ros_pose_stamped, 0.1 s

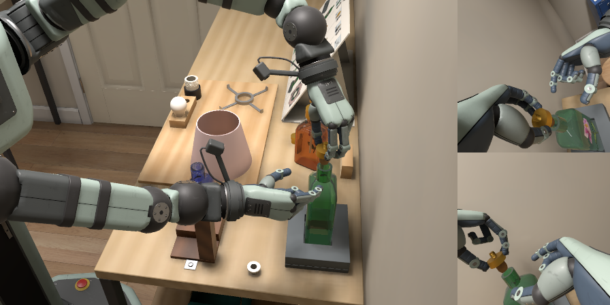R 643 191 987, 25 95 -20, 97 -26 0, 34, tips 12 7 104, 12 71 105, 5 37 62, -8 34 56. L 662 249 1024, 1 0 -100, -80 60 -1, 25, tips 13 -20 104, 21 -58 105, 5 -58 105, -9 -36 48. Base. Camera 829 -372 1545, -38 67 -64, 89 46 -5
right_pose: {position: {x: 0.6429, y: 0.1911, z: 0.9875}, orientation: {x: -0.615, y: -0.472, z: -0.499, w: 0.387}}
right_gripper: {position: 0.0344}
right_thumb: {thumb_x: 0.0123, thumb_y: 0.0069, thumb_z: 0.1042}
right_index: {index_x: 0.0123, index_y: 0.0712, index_z: 0.1050}
right_middle: {middle_x: 0.0049, middle_y: 0.0367, middle_z: 0.0623}
right_ring: {ring_x: -0.0083, ring_y: 0.0338, ring_z: 0.0557}
left_pose: {position: {x: 0.6619, y: 0.2494, z: 1.0240}, orientation: {x: -0.449, y: 0.894, z: -0.004, w: 0.005}}
left_gripper: {position: 0.0252}
left_thumb: {thumb_x: 0.0127, thumb_y: -0.0203, thumb_z: 0.1042}
left_index: {index_x: 0.0206, index_y: -0.0579, index_z: 0.1048}
left_middle: {middle_x: 0.0054, middle_y: -0.0584, middle_z: 0.1051}
left_ring: {ring_x: -0.0085, ring_y: -0.0357, ring_z: 0.0477}
base: {forward: 0.0000, left: 0.0000, turn_left: 0.000}

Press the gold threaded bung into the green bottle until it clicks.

right_pose: {position: {x: 0.6432, y: 0.1911, z: 0.9874}, orientation: {x: -0.615, y: -0.472, z: -0.499, w: 0.387}}
right_gripper: {position: 0.0347}
right_thumb: {thumb_x: 0.0121, thumb_y: 0.0074, thumb_z: 0.1045}
right_index: {index_x: 0.0128, index_y: 0.0721, index_z: 0.1052}
right_middle: {middle_x: 0.0049, middle_y: 0.0370, middle_z: 0.0627}
right_ring: {ring_x: -0.0086, ring_y: 0.0338, ring_z: 0.0561}
left_pose: {position: {x: 0.6649, y: 0.2491, z: 1.0159}, orientation: {x: -0.449, y: 0.894, z: -0.004, w: 0.005}}
left_gripper: {position: 0.0103}
left_thumb: {thumb_x: 0.0138, thumb_y: -0.0335, thumb_z: 0.1011}
left_index: {index_x: 0.0195, index_y: -0.0512, index_z: 0.1031}
left_middle: {middle_x: 0.0052, middle_y: -0.0514, middle_z: 0.1031}
left_ring: {ring_x: -0.0085, ring_y: -0.0349, ring_z: 0.0483}
